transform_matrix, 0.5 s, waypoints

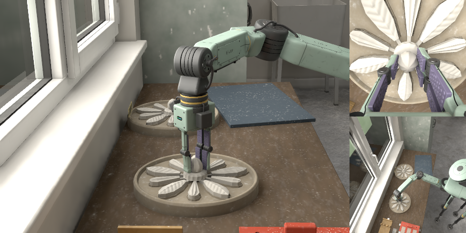R 659 428 65, 0 0 -100, -56 -83 0, 32. Base. Camera 268 1576 582, 34 -89 -31, -94 -35 -3
matrix: 0.827 -0.562 0.004 0.659 -0.562 -0.827 0.002 0.428 0.002 -0.004 -1.000 0.065; gripper: 0.032
base: 0.000 0.000 0.000

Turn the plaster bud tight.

matrix: 0.623 -0.783 0.002 0.659 -0.783 -0.623 -0.003 0.427 0.003 0.000 -1.000 0.065; gripper: 0.023
